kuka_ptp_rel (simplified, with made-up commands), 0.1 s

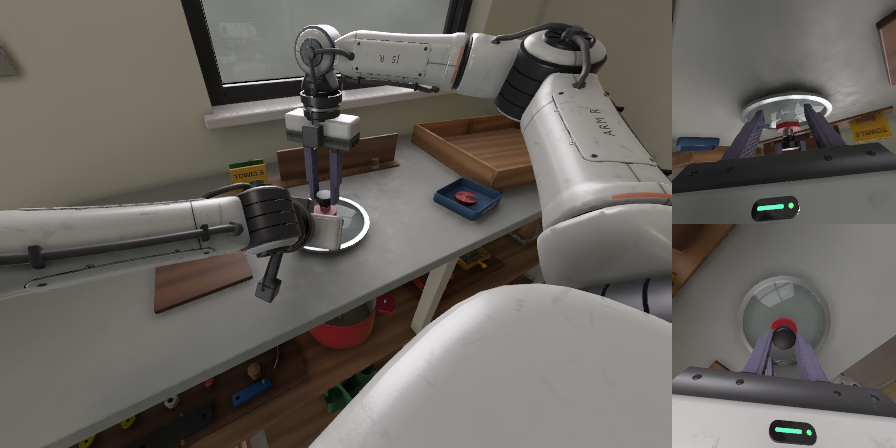R joints 123 55 -116 88 -71 93 98, 485 -353 82, 0 0 -100, -93 -37 0, 38. L joints 107 -15 -107 85 65 -42 66, 441 -293 37, 43 -58 -69, 81 59 0, 70. Torso joints 258. Camera 131 -57 378, 57 -53 -63, -68 -73 0

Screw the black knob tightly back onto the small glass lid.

R: PTP_REL {A1 0.40, A2 -0.03, A3 -0.48, A4 0.29, A5 0.21, A6 -0.25, A7 12.33}
R: GRIP(28.2)
L: PTP_REL {A1 0.01, A2 0.03, A3 0.00, A4 0.05, A5 -0.04, A6 -0.01, A7 0.05}
